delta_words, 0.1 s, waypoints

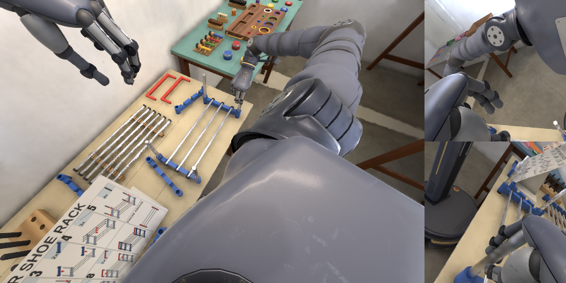R 135 556 504, -2 99 -13, -49 -12 -86, 7, tips 14 37 124, 24 60 125, 6 56 125, -10 43 56, -22 42 51. L -157 172 207, 17 98 -4, -98 17 -2, 32, tips 15 -23 124, 23 -70 125, 6 -70 126, -10 -40 66, -21 -39 59. Base. Head -50 63. Camera 685, 0 89 46, 100 0 0

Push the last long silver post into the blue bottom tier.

R down 34 near 2 tipaway 0 close 7t503510497i499494499m500497498r500500500l500500500 L down 1 away 3 tipaway 0 open 1t500500500m500500500r500500500l500500500 B500500499 E503499
